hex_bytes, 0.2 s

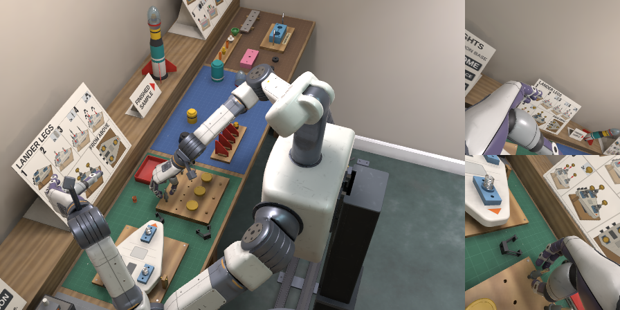R -213 1474 1225, 0 100 0, -98 0 -20, 23, tips 15 28 125, 24 66 125, 6 66 126, -10 40 66, -21 39 59. L -369 1006 882, 13 26 96, 96 -26 -6, 96, tips 15 12 123, 21 -106 124, 4 -106 125, -13 -107 122, -28 -104 102. Camera 2364, 1 72 69, 100 -1 0

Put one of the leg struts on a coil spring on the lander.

7FC80181D800800800C0F800800800800800800800800800800800800800800800800800800800800800000800800800800800800800800800800800800800800800
